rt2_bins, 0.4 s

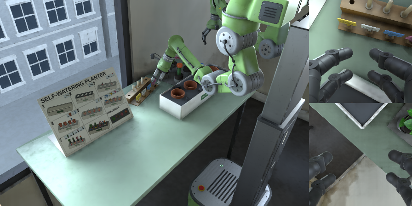R 489 -348 1035, 0 -1 -100, 71 71 -1, 77, tips 18 -46 147, 18 47 147, -18 47 147, -18 -47 147. L 521 159 961, 35 19 -92, 45 -89 -2, 22, tips 18 19 146, 18 -19 147, -18 -19 147, -18 19 146. Base. Camera -309 1069 1744, 54 -58 -61, -73 -68 0

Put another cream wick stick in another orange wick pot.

0 128 128 128 128 128 128 99 128 128 128 128 128 128 128 128 128 128 128 128 194 149 126 126 126 79 211 128 128 128 128 128 128 128 128 128 128 128 128 128 128 128
